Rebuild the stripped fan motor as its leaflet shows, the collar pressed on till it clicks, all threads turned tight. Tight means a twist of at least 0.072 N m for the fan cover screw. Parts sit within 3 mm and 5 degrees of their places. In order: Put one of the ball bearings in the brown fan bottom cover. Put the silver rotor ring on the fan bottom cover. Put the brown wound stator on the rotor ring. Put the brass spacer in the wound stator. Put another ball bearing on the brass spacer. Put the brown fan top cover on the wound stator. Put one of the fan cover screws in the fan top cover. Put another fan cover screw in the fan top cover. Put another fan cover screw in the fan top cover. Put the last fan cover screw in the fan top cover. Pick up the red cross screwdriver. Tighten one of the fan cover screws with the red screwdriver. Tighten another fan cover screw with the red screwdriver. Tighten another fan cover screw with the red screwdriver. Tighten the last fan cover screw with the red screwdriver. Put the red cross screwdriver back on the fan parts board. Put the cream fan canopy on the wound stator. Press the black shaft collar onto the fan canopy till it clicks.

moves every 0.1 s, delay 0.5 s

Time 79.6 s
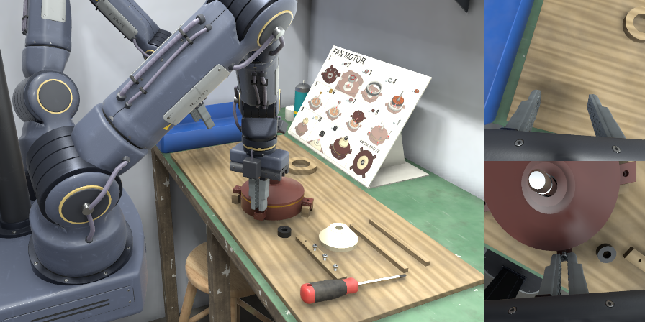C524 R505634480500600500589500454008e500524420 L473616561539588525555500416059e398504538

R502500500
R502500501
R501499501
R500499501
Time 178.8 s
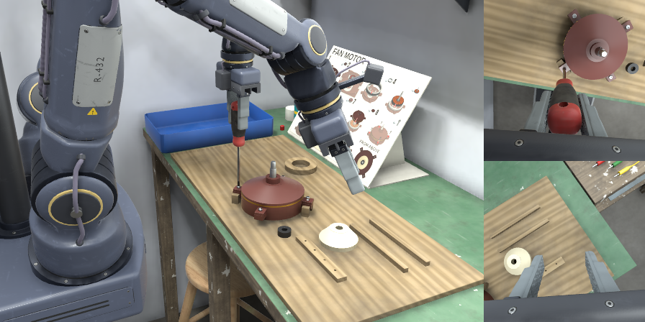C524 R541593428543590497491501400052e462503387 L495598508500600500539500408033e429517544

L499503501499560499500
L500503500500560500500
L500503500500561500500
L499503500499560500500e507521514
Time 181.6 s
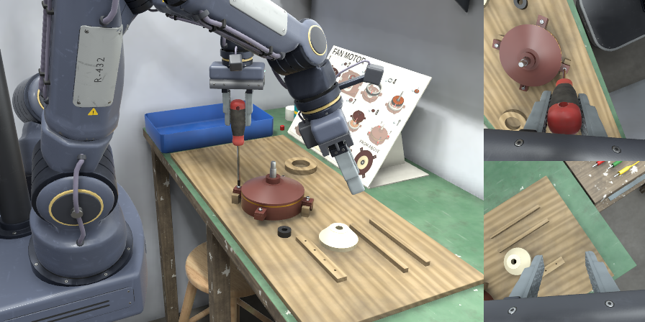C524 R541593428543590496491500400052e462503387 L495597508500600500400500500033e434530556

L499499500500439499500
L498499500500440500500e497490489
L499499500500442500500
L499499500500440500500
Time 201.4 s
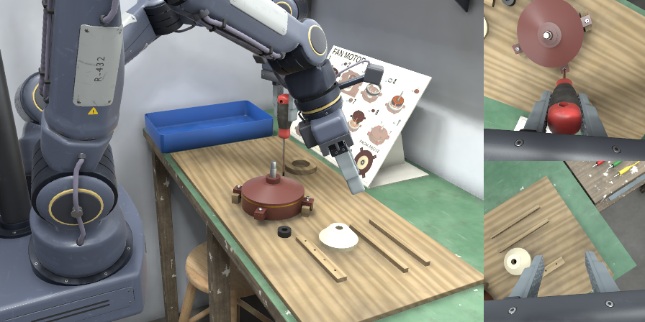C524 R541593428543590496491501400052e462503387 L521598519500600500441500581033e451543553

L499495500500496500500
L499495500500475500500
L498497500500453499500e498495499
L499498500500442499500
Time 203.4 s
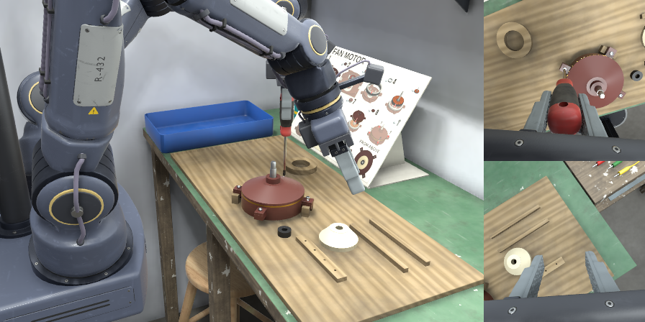C524 R541593428543590496491500400052e462503387 L521597519500600501509501400033e447531545

L499499500500442500500
L499499500500440500500
L499499500500444500500
L499503500500466500500
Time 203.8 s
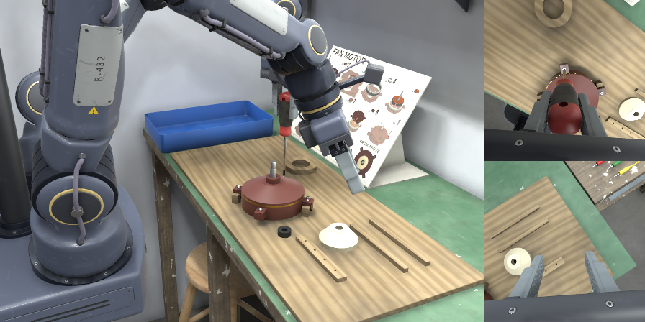C524 R541593428543590496491500400052e462503387 L521597519500600500584500446033e447527541

L499506500500491500500
L498505500500523500500
L499503500500548500500
L499502501500559500500
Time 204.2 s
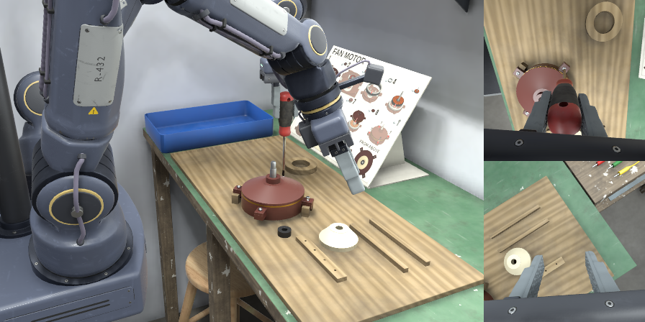C524 R541593428543590496491500400052e462503387 L521597519500600500595500531033e446523536

L499502501500560500500
L499502501500561500500
L499502501500561500500
L499502501500561499500
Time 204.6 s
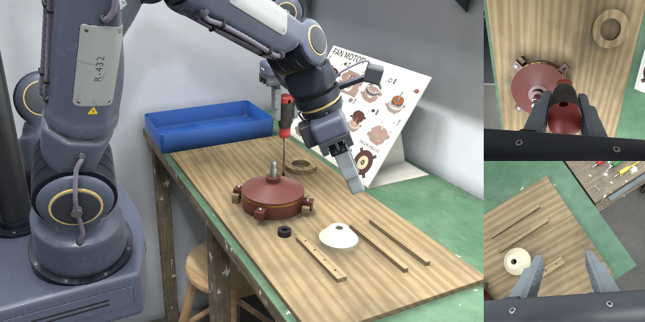C524 R541593428543590497491501400052e462503387 L521598519500600500596500527033e446523536

L499502501500561499500
L499502501500562499500
L500502501500560500500
L500502500500560500500
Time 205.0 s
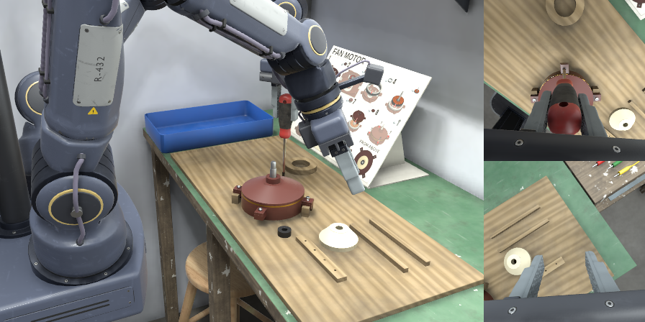C524 R541593428543590497491501400052e462503387 L521598519499600500581501442033e447526540

L499502500500560499500
L499502500500562499500
L500502501499560499500
L500502501499561500500
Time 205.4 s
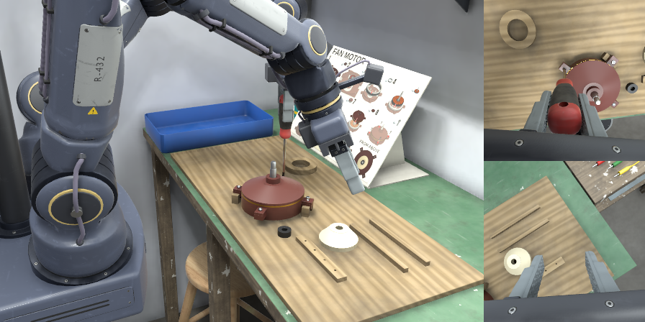C524 R541593428543590497491501400052e462503387 L521598519500600500505500400033e448530545

L500502500499559499500
L499502500500561499500
L499502500500560499500
L500502500500561500500
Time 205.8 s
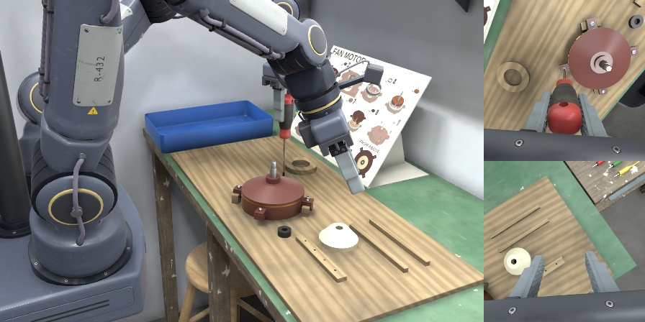C524 R541593428543590497491501400052e462503387 L521598519500600501425500434033e449534548

L500502500500561500500
L499502500499560500500
L499502500499556500500
L499502500500536500500
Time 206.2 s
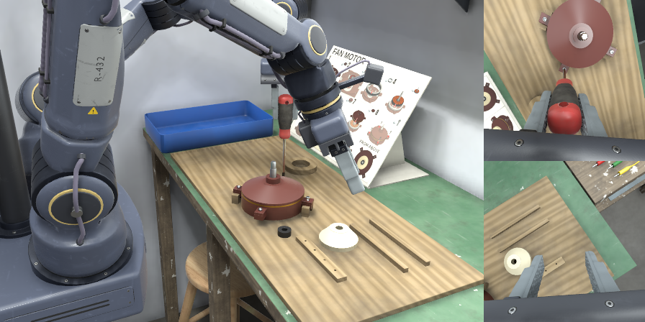C524 R541593428543590497491501400052e462503387 L521598519500600500401500516033e449539551

hold
hold
hold
L499498500
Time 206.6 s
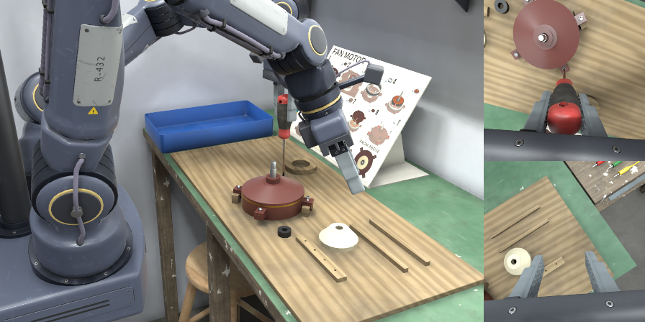C524 R541593428543590496491501400052e462503387 L521598519500600500450500587033e451543553

L499495500499497500500
L499495500499476499500
L498497500500453499500
L498498500500443500500
L499499500499441500500
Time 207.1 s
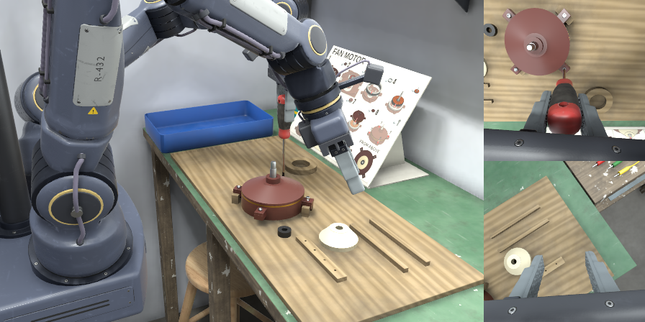C524 R541593428543590496491501400052e462503387 L521598519500600500469500595033e451545553

L499499500499441500500e499494496
L499499500500440500500
L499499500500441500500
L499498499500441499500
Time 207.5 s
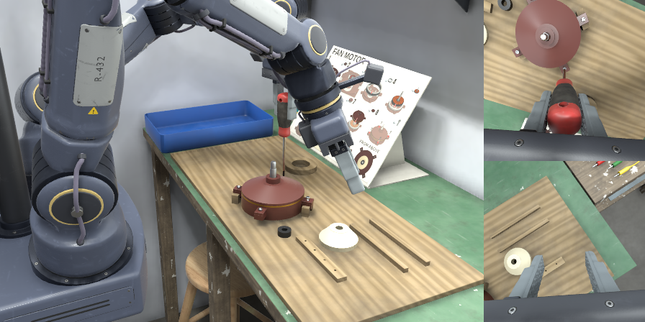C524 R541593428543590496491500400052e462503387 L521597519500600500429500571033e450542553

L499499500500441500500
L499499500500441500500
L499499500500440500500
L499499500500440500500
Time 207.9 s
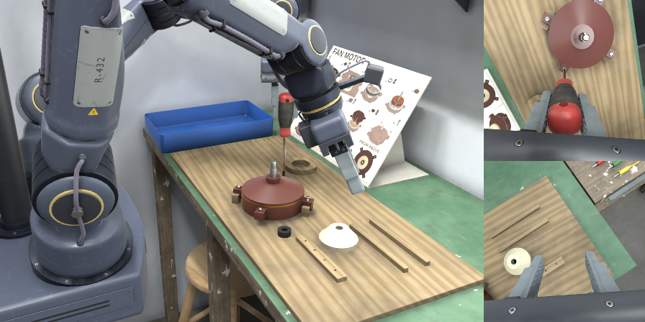C524 R541593428543590496491500400052e462503387 L521597519500600500401500489033e449539551

L499499500500441499500
L499499500500440499500
L499499500500440500500
L499499500500441500500
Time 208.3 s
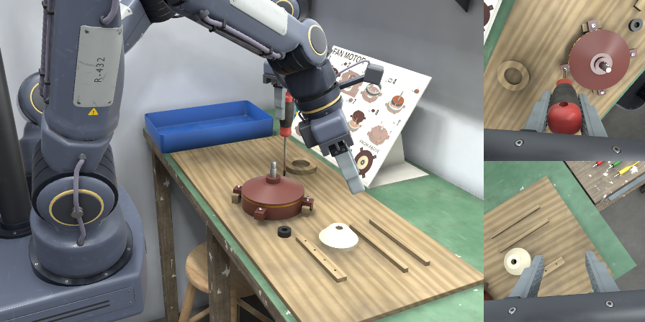C524 R541593428543590496491500400052e462503387 L521597519500600500446500416033e448534548

L499499500500442500500
L498499500500440500500
L498498500500441500500
L499499499500440500500
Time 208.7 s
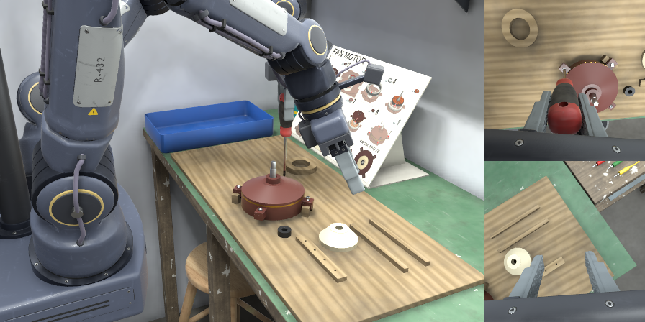C524 R541593428543590496491500400052e462503387 L521597519500600500532500405033e447530544

L499499500500440500500
L499500500500444500500
L499503500500466499500
L499505500500492500500
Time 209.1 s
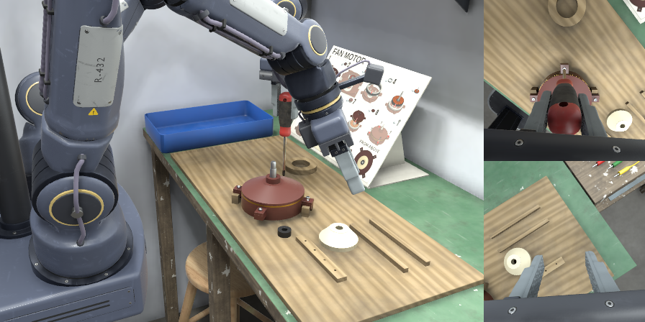C524 R541593428543590496491500400052e462503387 L521597519500600500594500465033e447526540

L498504500500523500500
L499503501500547500500
L499502501500558500500
L499502501500560500500
